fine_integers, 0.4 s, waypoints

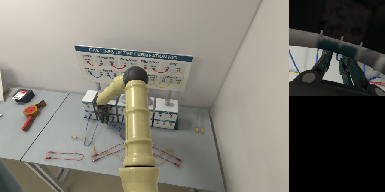R 843 -180 927, 8 -3 -100, -46 -89 -1, 26. Camera -8 -194 1945, 69 -25 -68, -32 -95 3
84343,-17966,92712,30388,-7465,1277,2561

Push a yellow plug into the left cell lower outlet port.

81918,-15685,94738,30742,-6002,1227,2561
